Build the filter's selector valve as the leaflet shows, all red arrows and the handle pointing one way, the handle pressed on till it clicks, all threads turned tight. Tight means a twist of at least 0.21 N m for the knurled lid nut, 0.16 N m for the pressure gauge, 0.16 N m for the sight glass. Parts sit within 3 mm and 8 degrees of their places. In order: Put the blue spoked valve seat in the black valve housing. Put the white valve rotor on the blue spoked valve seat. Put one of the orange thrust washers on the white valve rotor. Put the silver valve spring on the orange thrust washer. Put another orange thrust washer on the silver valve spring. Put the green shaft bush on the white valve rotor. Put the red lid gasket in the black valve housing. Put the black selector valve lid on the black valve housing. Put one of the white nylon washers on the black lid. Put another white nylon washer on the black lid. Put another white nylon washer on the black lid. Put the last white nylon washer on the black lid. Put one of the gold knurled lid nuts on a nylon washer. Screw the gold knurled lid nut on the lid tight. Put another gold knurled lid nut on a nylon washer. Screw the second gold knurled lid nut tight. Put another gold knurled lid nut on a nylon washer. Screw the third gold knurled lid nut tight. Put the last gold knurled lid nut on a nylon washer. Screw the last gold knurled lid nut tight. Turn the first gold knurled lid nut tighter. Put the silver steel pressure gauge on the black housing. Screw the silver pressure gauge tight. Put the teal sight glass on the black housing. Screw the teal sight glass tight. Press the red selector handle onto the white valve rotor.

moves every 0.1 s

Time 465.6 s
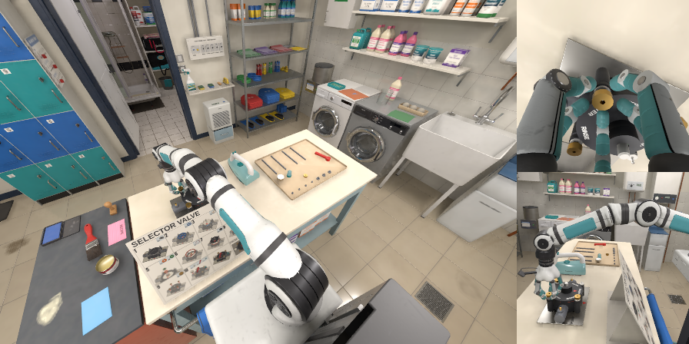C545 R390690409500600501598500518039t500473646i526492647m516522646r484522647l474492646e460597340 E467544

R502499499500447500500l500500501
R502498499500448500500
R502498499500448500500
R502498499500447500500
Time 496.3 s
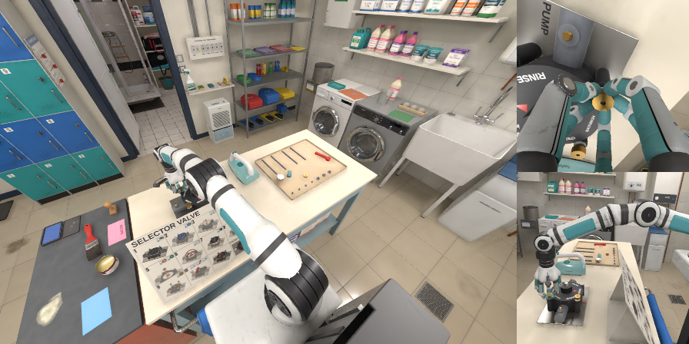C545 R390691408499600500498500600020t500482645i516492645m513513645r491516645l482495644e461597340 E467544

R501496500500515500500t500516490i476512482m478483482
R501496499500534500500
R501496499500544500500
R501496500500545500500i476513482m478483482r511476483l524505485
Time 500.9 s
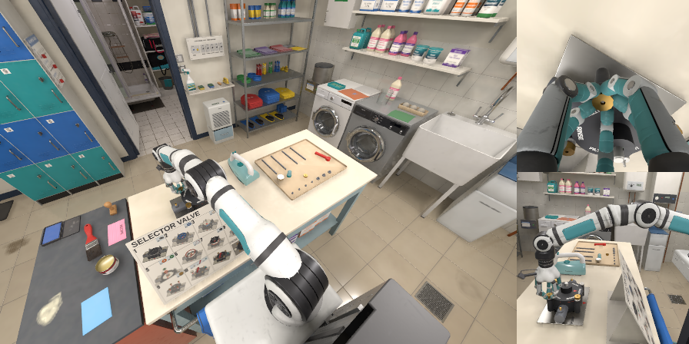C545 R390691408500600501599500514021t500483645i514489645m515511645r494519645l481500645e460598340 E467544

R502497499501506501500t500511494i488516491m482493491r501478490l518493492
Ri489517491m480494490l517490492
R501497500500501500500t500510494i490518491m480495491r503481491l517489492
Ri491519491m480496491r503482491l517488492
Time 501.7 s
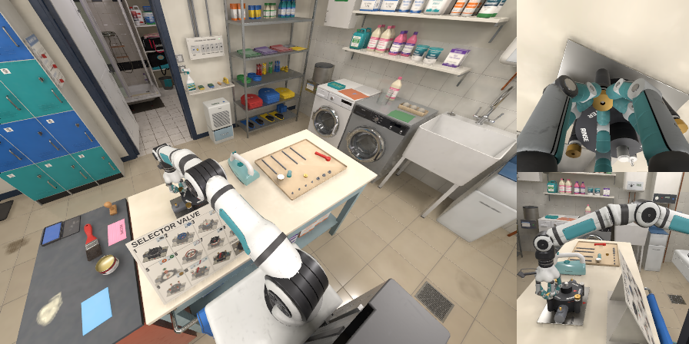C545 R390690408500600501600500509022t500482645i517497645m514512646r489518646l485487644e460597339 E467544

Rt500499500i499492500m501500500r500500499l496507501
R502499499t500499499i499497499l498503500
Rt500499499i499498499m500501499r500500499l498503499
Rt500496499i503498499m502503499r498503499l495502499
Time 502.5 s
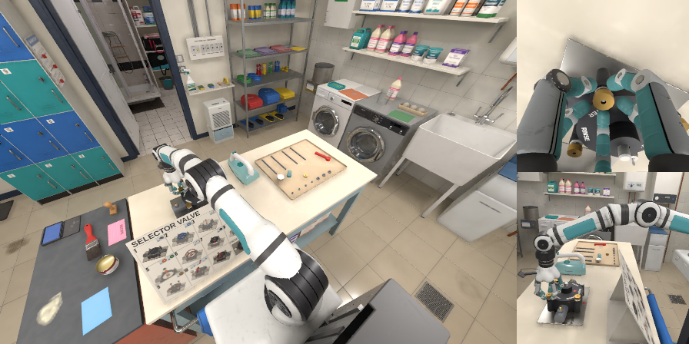C545 R390690408500600501600500509038t500474646i525489646m517521646r484523646l472494645e460597340 E467544

hold
hold
Rl501499500
hold
R502495500
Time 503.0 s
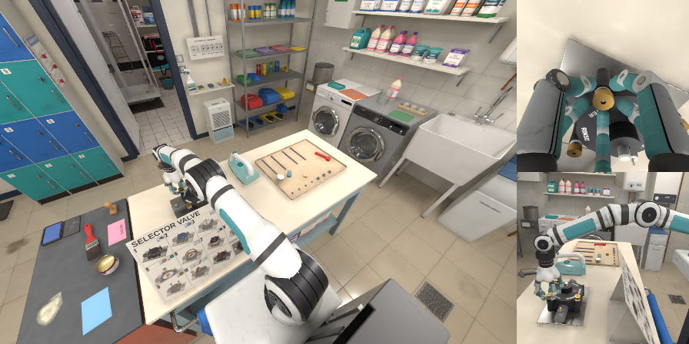C545 R390690408500600501600500509038t500473646i526491646m516522646r484522647l474492647e460597340 E467544

R502485500
R505475500
R513466500500498500500
R524464500500495500500
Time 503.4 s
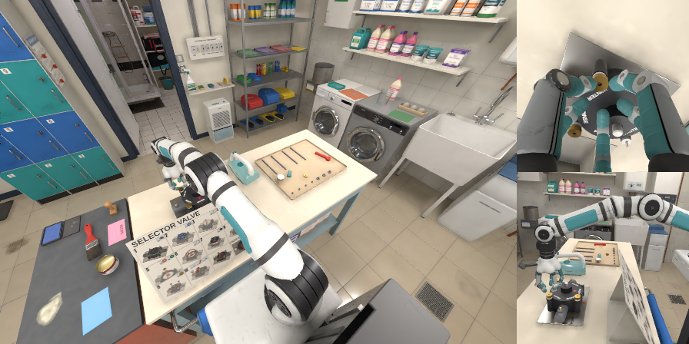C545 R392681409500600501600500510038t500473646i526491646m516522646r484522647l474491647e462591338 E467544

R538469501500491500500
R547477502500487500500
R550484503500484500500
R548490503499482499500
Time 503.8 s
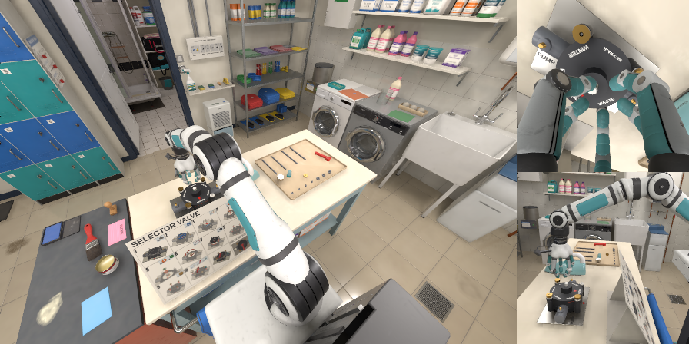C545 R412671410499600502595501531038t500473646i526491646m516522646r484522647l474491647e473573336 E467544

R545494502499481499500
R543496502500481500500
R543497502500481500500
R543498502500481499500
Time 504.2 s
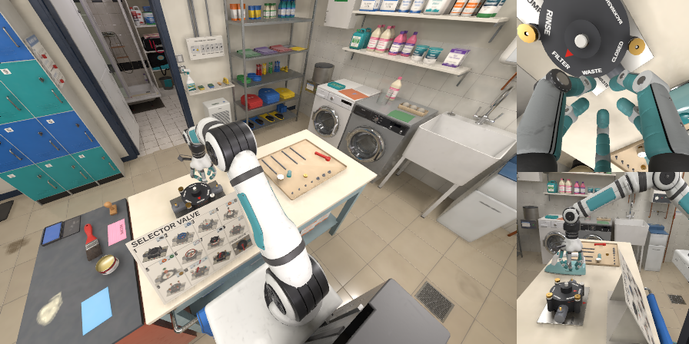C545 R430669411499600501583501556038t500473646i526491646m516522646r484522647l474491647e482564335 E467544

R543499503500481499500
R543500503500481500500
R543500504500481500500
R543499504500481500500
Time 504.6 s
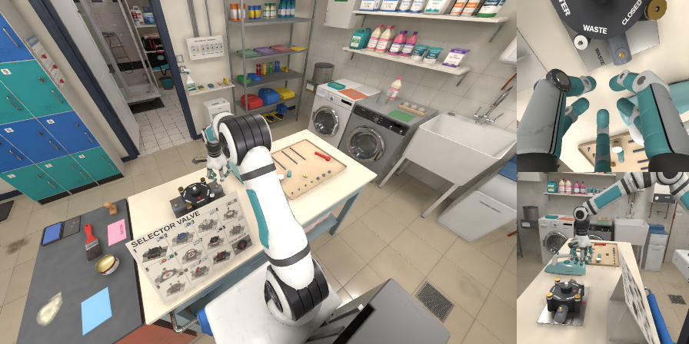C545 R446670413499600501566500575038t500473646i526491646m516522646r484522647l474491647e491558334 E467544

R543499505500481499500
R542500505500481499500
R542501506500481500500
R542500506500481500500
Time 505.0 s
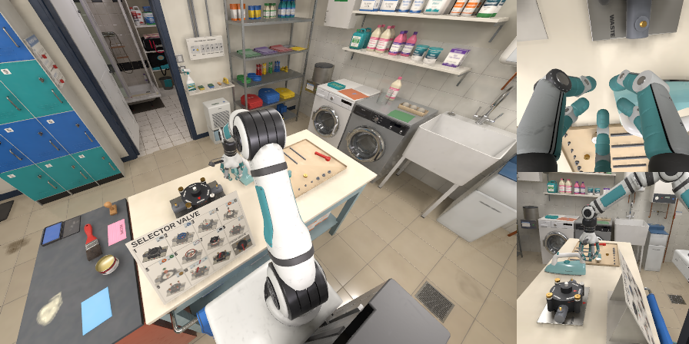C545 R466670416498600500539500592038t500473646i526491646m516522646r484522647l474491647e498555334 E467544

R542500507500481499500
R541501508500481499500
R541501508500481500500
R541501508500481500500
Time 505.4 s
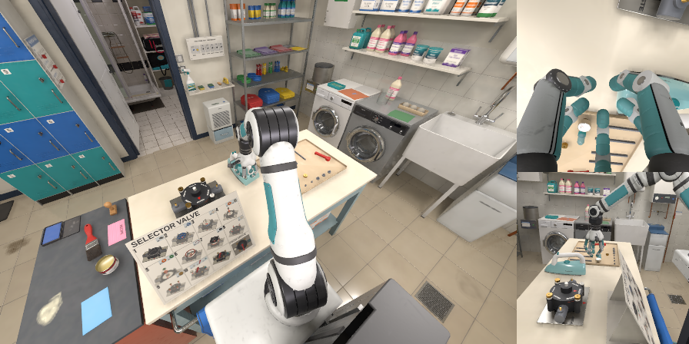C545 R483671420498600500511500599038t500473646i526491646m516522646r484522647l474491647e505554335 E467544

R541501509500481500500
R541502510500481499500
R541502511500481499500
R540502511500481500500
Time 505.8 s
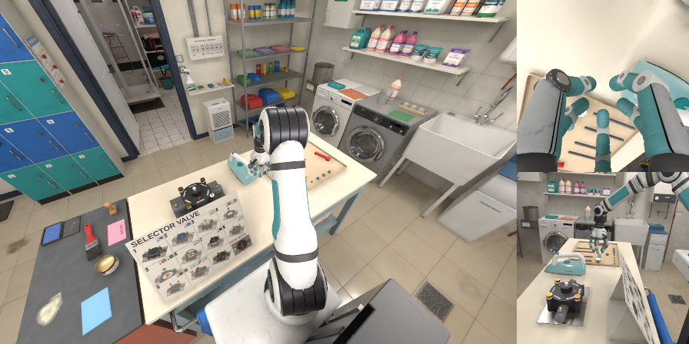C545 R501672424499600499483500598038t500473646i526491646m516522646r484522647l474491647e512555338 E467544

R540502512500481500500
R540502512500481499500
R539503512500481499500
R539503514501481500500
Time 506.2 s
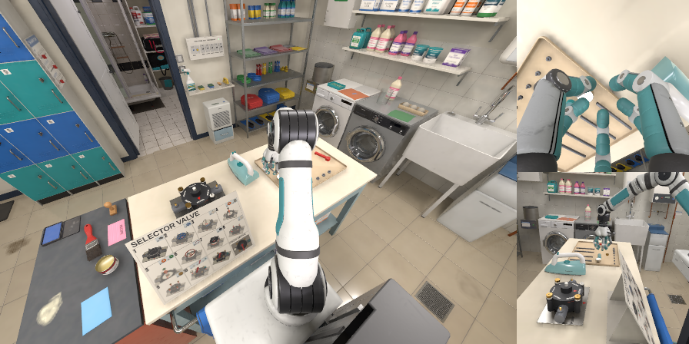C545 R517673430499600499456501590038t500473646i526491646m516522646r484522647l474491647e518559342 E467544

R539503515501482500500
R539503515500482500500
R538503515500481499500
R537504516501481499500
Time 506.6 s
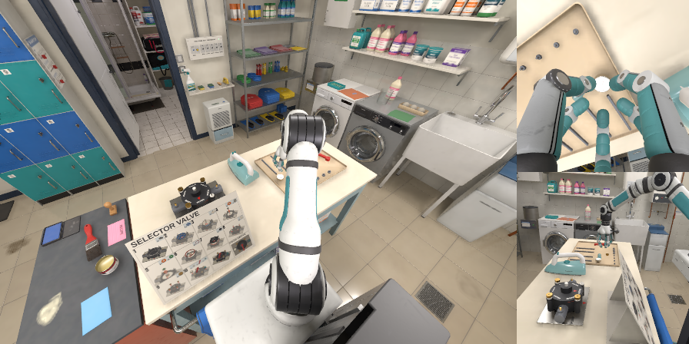C545 R534675438499600499432500574038t500473646i526491646m516522646r484522647l474491647e525565347 E467544

R537504516501481500500
R538505516500481500500
R538506515500481500500
R537508515501481499500
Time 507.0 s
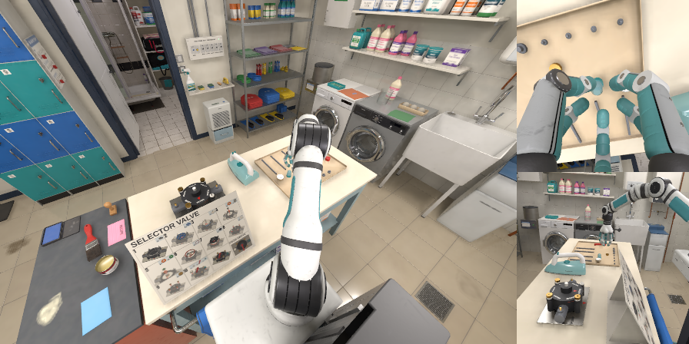C545 R550678445499600498414500552038t500473646i526491646m516522646r484522647l474491647e533574353 E467544

R537511516501481499500
R538515516500482500500
R539522516500483500500
R536529515501486500500
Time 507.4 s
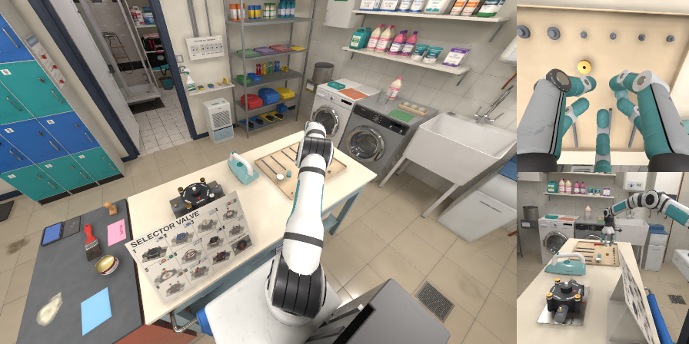C545 R566686453499600498404500527038t500473646i526491646m516522646r484522647l474491647e541589359 E467544

R528536512501490499500
R518537507501494499500
R508531503
R502521500
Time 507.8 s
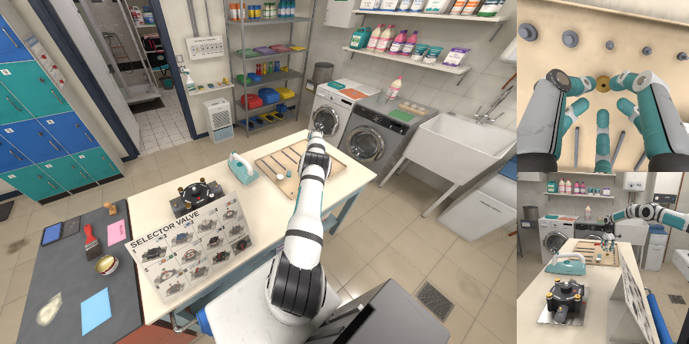C545 R573701456500600498402500520038t500473646i526491646m516522646r484522647l474491647e545607363 E467544

R500509499
hold
hold
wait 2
R499499498
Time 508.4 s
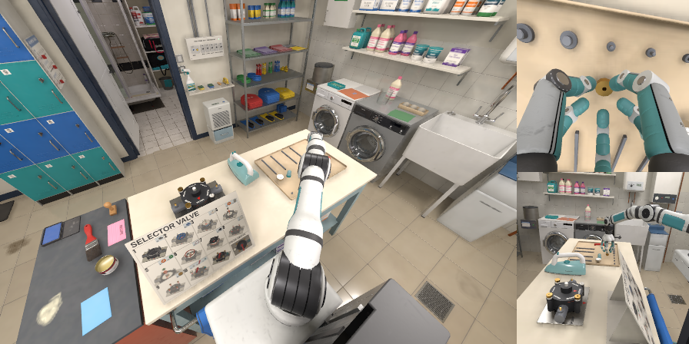C545 R573703456500600499402500520038t500473646i526491646m516522646r484522647l474491647e545608363 E467544

R498499498
R497499498
hold
hold
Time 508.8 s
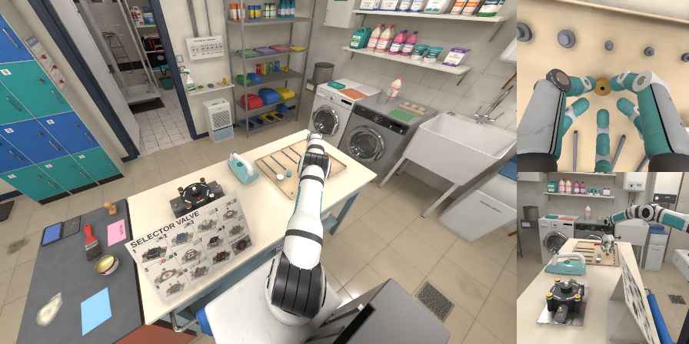C545 R573703456500600499402500520038t500473646i526491646m516522646r484522647l474491647e545608363 E467544

R500499499
R500505498
R500512498
R500515498
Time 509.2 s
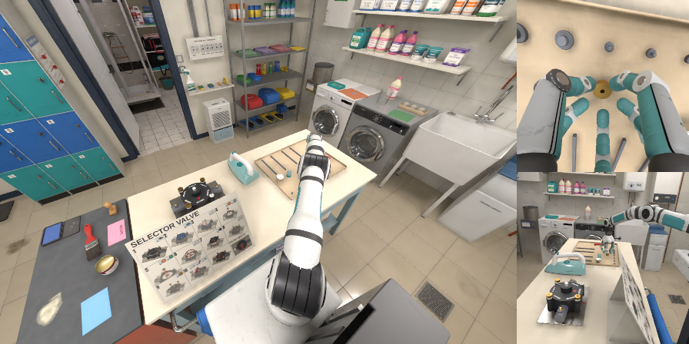C545 R573706456500600499402500520038t500473646i526491646m516522646r484522647l474491647e545610364 E467544

R500513499
R499508498
hold
hold
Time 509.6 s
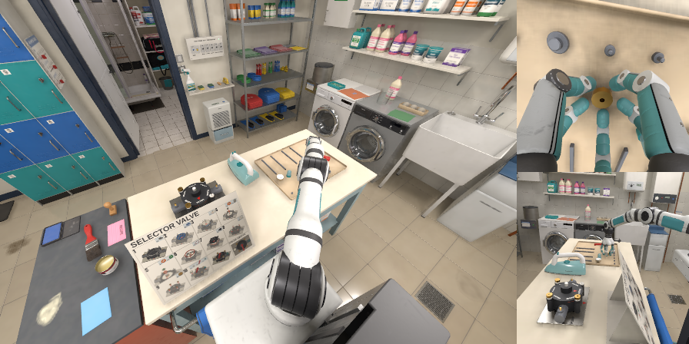C545 R573710455500600499402500520038t500473646i526491646m516522646r484522647l474491647e545612364 E467544

hold
R500499499t500501500i499501500m499500500r501499500l502501500
Rt500504500i496502500m497497500r503496500l505502500
Rt500504500
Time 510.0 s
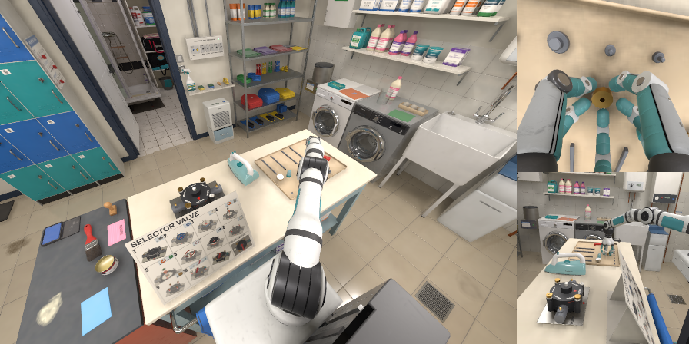C545 R573710455500600499402500520035t500475646i524492646m515521646r485520647l477492647e545612364 E467544

Rt500504500i496501500r503496500l505502500
Rt500504500i496501500m498497500r503496500l505502500
Rt500504500i496501500m498497500r502496500
Rt500504500i496501500m498497500
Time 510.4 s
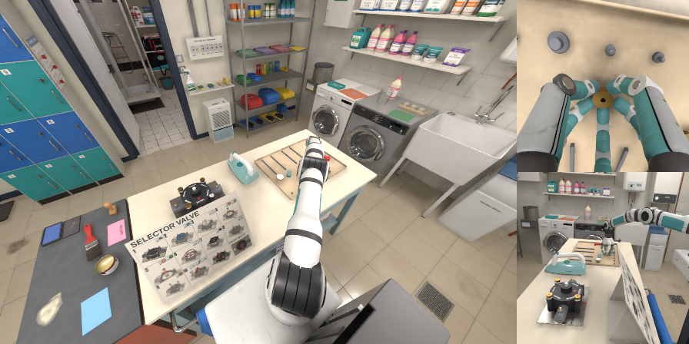C545 R573710456500600499402500520026t500479647i520494647m513518646r488517647l481494647e545612364 E467544

Rt500503498i495501498m498496498r503495497l506502497
Rt500509495i488504493m493490493r508488492l514504492
Rt500512493i484505490m490487491r511485489l518506489
Rt500510495i486505492m492489493r509487492l515505491
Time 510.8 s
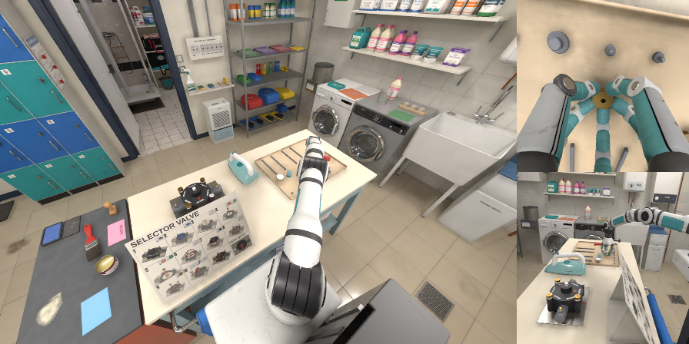C545 R573710455500600499402500520022t500481646i518494645m511516645r489515646l483494646e545612364 E467544

Rt500510495r509487492l515505491
Ri486505492m493489493
Rr509487491
hold
R500497499
R500489499
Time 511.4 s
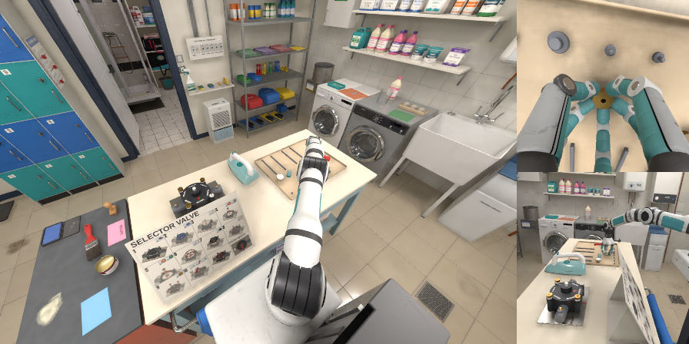C545 R573710456500600499402500520022t500481646i518494645m511516645r490515646l483494646e545612364 E467544

R499480498500499500500
R494468496500497500500
R488460494500495500500
R480457491500491500500t500511493i484505490m492487492r509486490l516506490
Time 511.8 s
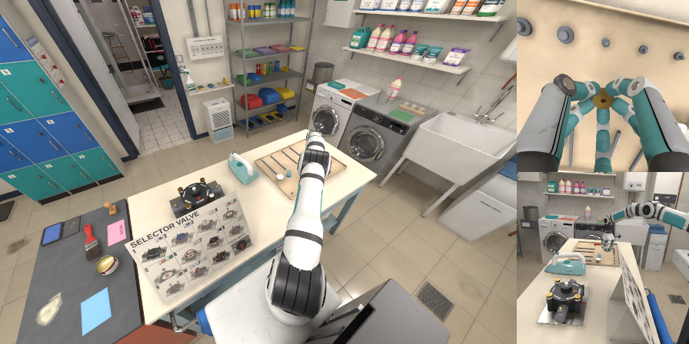C545 R570698455500600499401500516022t500481646i518494645m511516645r490515646l483494646e543601362 E467544

R472461487500487500500t500513493i482505489m491486491r511484489l518507489
R468469486500484500500
R466476486499482500500t500515492i479506487m489483489r512481487l521508487
R465482485499481500500i479507486m489483488r512481486l521508486
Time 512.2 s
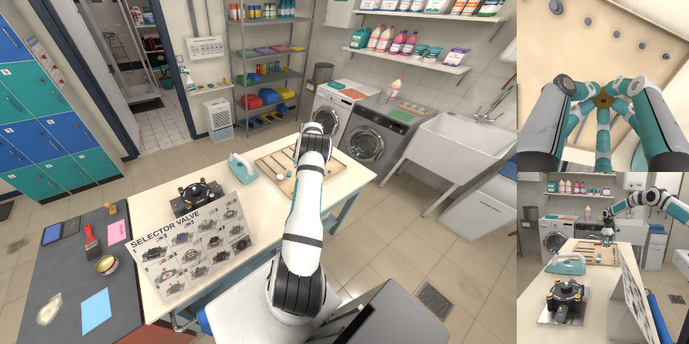C545 R559685450501600500400501497021t500481645i518494645m511516645r490515645l483495646e537583358 E467544

R464484485499481501500
R463487485500482501500t500516491i478507485m489482487r512480485l522508485
R463489484500482500500i477507485m488481487r513479485l523508485
R462491484500481500500
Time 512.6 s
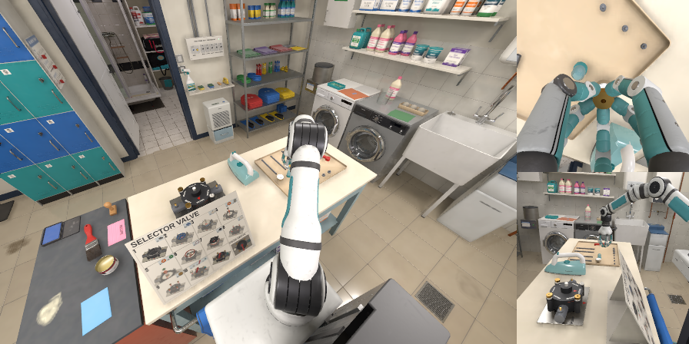C545 R542679443501600499406501466021t500481645i518494645m511515645r490515645l484495646e530572352 E467544

R462492484500481500500
R462493484500482500500
R462493484499482500500
R462494484499482500500
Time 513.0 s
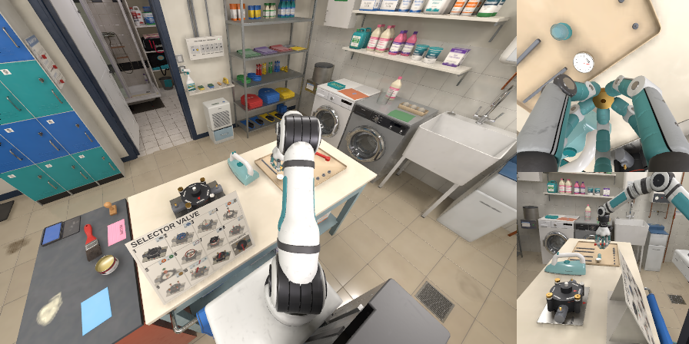C545 R528677438501600499417501444021t500481645i518494645m511515645r490515645l484494646e522565348 E467544

R462494485500482501500
R462494484500481501500m489482487r512480485l522509485
R463495484500481500500
R463495484500482500500
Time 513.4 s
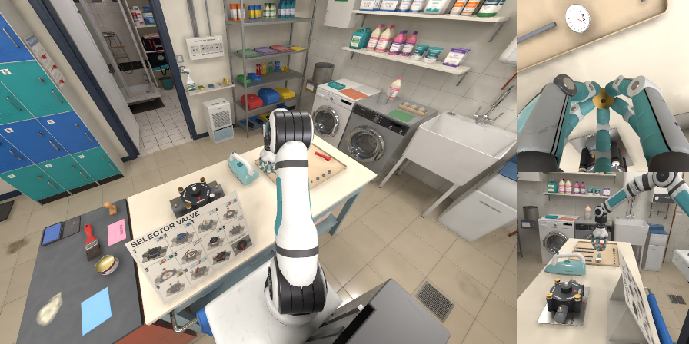C545 R509675431501600500438501421021t500481645i518494645m511515645r490515645l484495646e515560343 E467544

R462495485500482500500
R462496485500482501500
R462497484499482501500
R463497484500481500500
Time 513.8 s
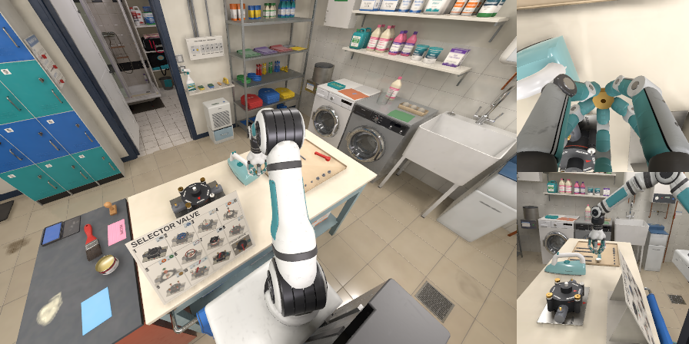C545 R493673424501600500462500408021t500481645i518494645m511515645r490515645l484495646e509557339 E467544

R462497484500481500500
R462497485500482500500
R463498484500482501500
R463499484500482501500
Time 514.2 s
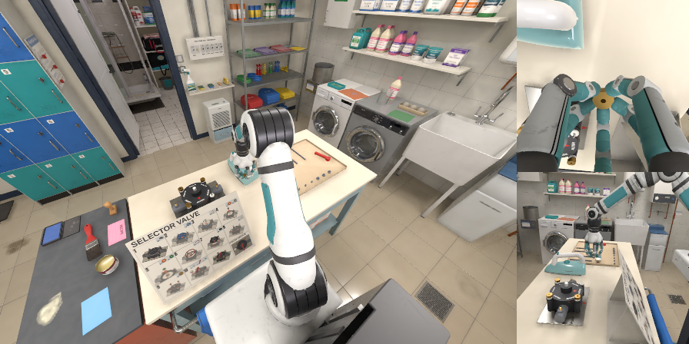C545 R479673419502600500485501401021t500481645i518494645m511515645r490515645l484495646e502555335 E467544

R463498485500482500500t500516490m490481488l522510485
R462499485500481500500
R462499485499481501500
R462500484499482501500
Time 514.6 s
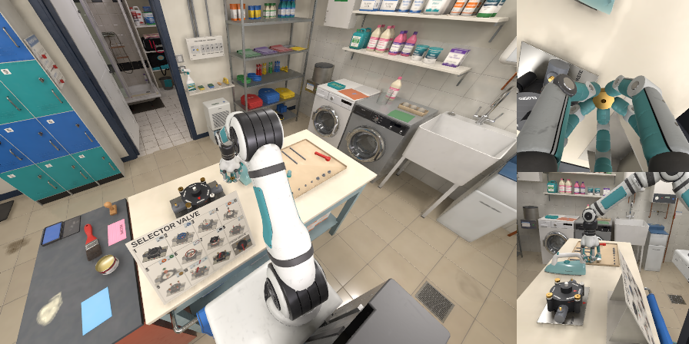C545 R460673411501600500517500401021t500481645i518494645m511515645r490515645l484495645e496555333 E467544

R461501484500483500500t500517490i476508484m489481486r512478484l523509484
R457504482500486500500t500515492i479507487m490483489r510480487l520508487
R454507481500489501500t500512494i483506490m493487492r507484490l516506490
R460512484500492501500
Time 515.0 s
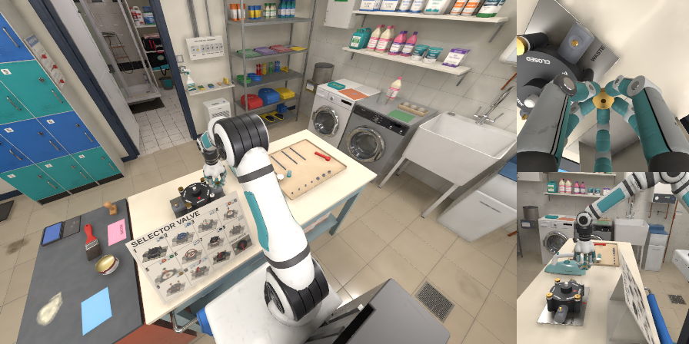C545 R442675404501600500537500407021t500481645i518494645m511515645r490515645l484495646e488557331 E467544

R471517488500494500500t500513493i482506489m493486491r508483489l517507489
R486521493t500515491i480507487m491484490r510482488l520508487
R496520498500499501500
R501512500l519508487
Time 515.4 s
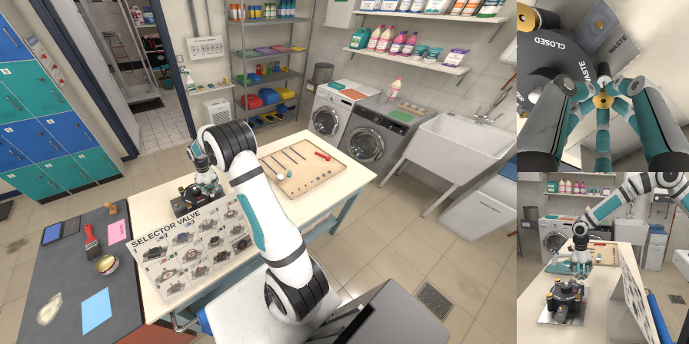C545 R433683400502600500543500410021t500481645i518494645m511515645r489515645l484495646e482562333 E467544

Rt500514492m492484490l519508488
hold
R502498500
hold
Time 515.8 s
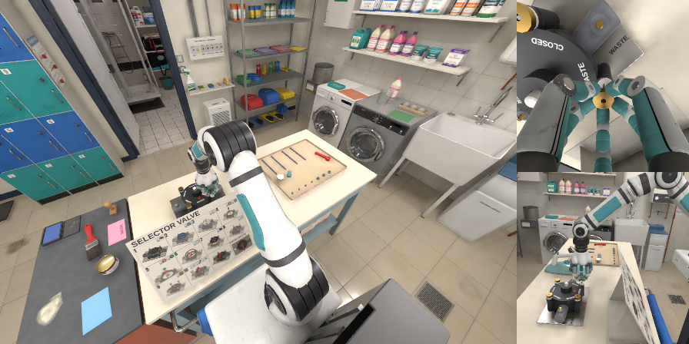C545 R433684400501600500543500410021t500481645i518494645m511515645r489515645l484495646e482562333 E467544

hold
R502499500
R503499501
hold
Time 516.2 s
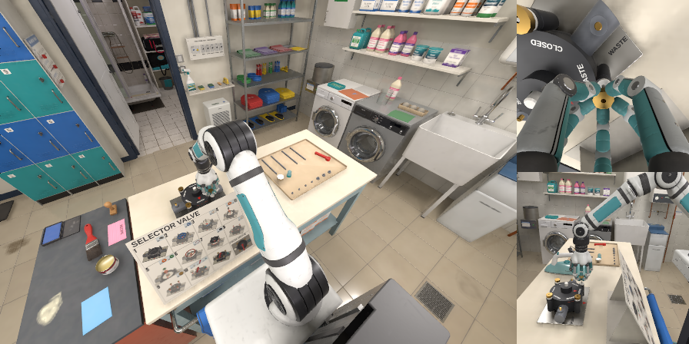C545 R434684401501600500543500410021t500481645i518494645m511515645r489515645l484495646e482562333 E467544

R502499500
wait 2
R501502499
R501505499
R501507499
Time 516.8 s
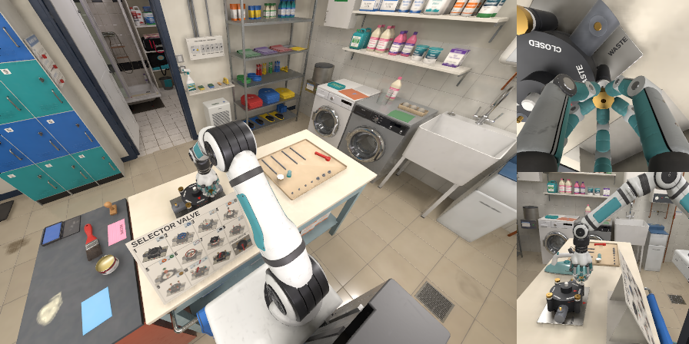C545 R434685401501600500543500410021t500481645i518494645m511515645r489515645l484495646e482563334 E467544

R502507499
R502507499
R502506500
R501504500
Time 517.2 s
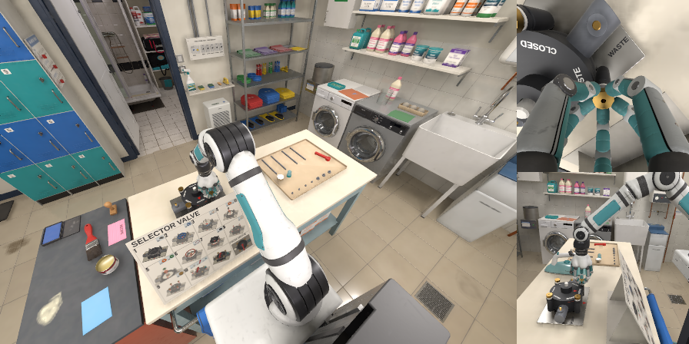C545 R434689400501600500543500410021t500481645i518494645m511516645r489515645l483495646e481564335 E467544

hold
Rt500516491i477506485m490481488r512479486l521509486
Rt500517490i476507484m489480487r512478485l523510485
R501500501500503500500
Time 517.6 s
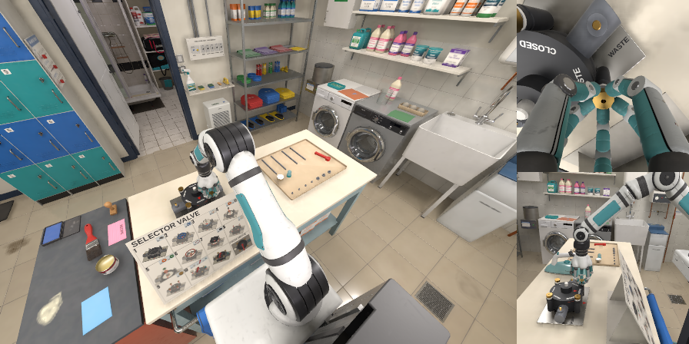C544 R434689401501600500542500409021t500481645i518494645m511516645r490515645l484495645e481564335 E467544

R501500501500522500500
R501500501500542500500l522509485
R502500501501552500500
R502500501501554500500
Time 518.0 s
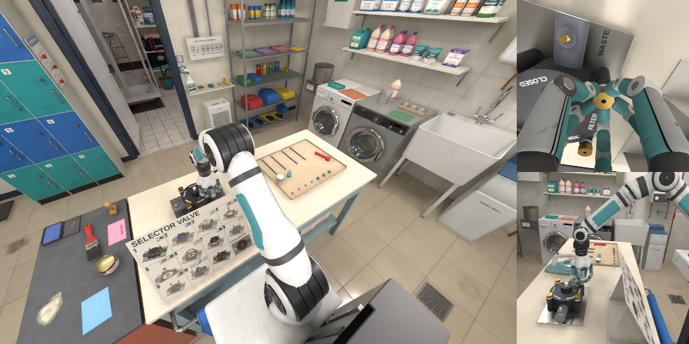C544 R434689401501600500484500401021t500482645i518494645m511515645r490515646l484496646e481565335 E467544

R502500500500554500500
R502500500500554500500t500516491i477508485m489481487r511478485l522507486
R502500500500554500500
R502500500500553500500
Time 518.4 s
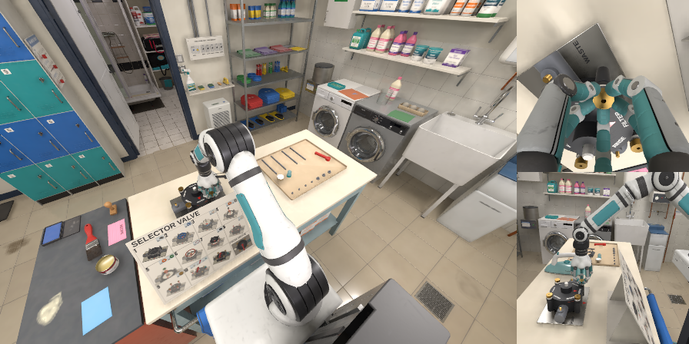C544 R434689401501600499418500443021t500481645i518494645m511515645r490515645l484495646e481565335 E467544

R502500500500553500500
R502500500500553500500
R502500500500554500500
R502500499500554500500
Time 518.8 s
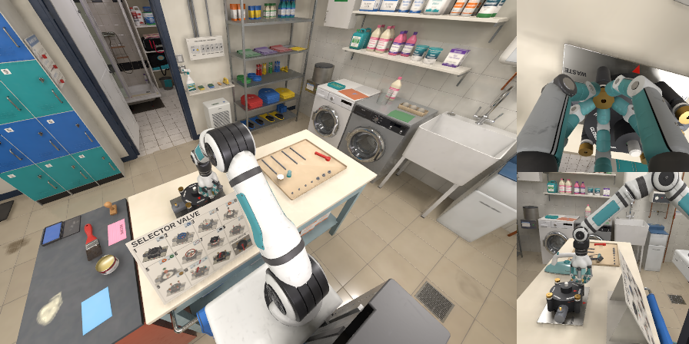C544 R434689401500600499402501518021t500481645i518494645m511515645r490515645l484495646e481565335 E467544

R502500499500554501500
R501500499500553501500
R501500499500553500500i478508485m489482488r510479486l521508486
R501500499500553500500
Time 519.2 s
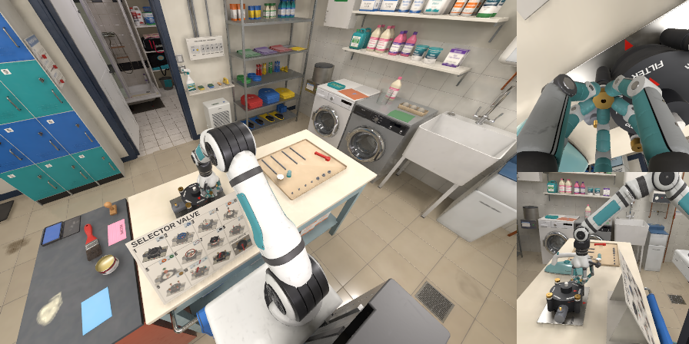C544 R434689401499600499443500582021t500481645i518494645m511515645r490515645l484495646e482564335 E467544

R501500499500553500500
R501500499500553500500
R501500499500553500500
R500500500500553501500
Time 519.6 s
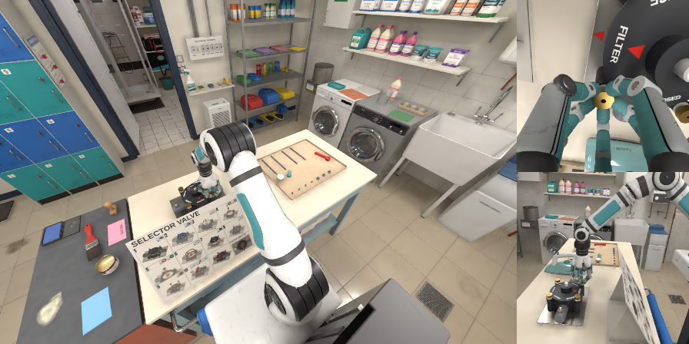C544 R434689401499600500518500598021t500481645i518494645m511515645r490515645l484495646e482564335 E467544

R500500500500554501500
R500500500500554500500
R500500500500553500500
R500500500501553500500
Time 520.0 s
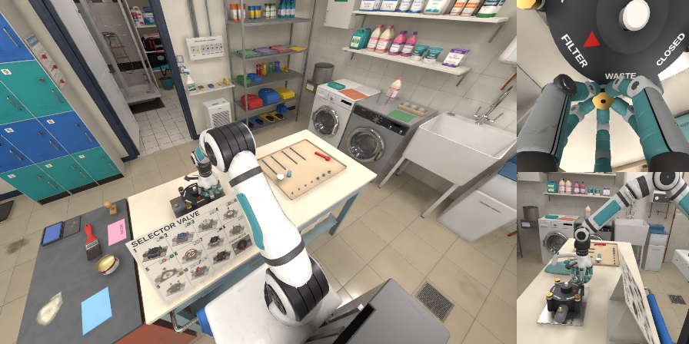C544 R434689401499600500583500556021t500481645i517494645m511515645r489515646l483495646e481564335 E467544

R500500500501553500500
R500500500500553501500
R500500501500553501500
R500500501500553500500
